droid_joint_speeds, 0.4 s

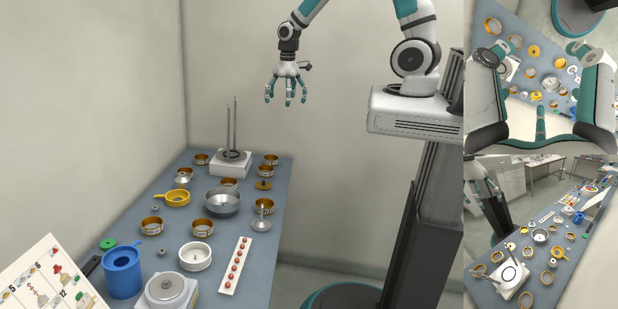R joints 18 17 121 0 42 -95, 478 -135 427, 0 0 -100, 23 97 0, 131, tips 0 -74 147, 70 -23 147, 43 59 147, -43 59 147, -70 -23 147. Torso joints 918. Base. Camera 191 1136 749, 34 -85 -41, -93 -38 1

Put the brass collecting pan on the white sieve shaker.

[-0.24, 0.33, 0.08, 0.02, -0.40, 0.94, 0.30, 0.000, 0.020, 0.000, -0.014, 0.004, 0.000, -0.009, -0.011, 0.000, 0.009, -0.011, 0.000, 0.014, 0.003, 0.000, 0.000, 0.000, 0.000, 0.000]
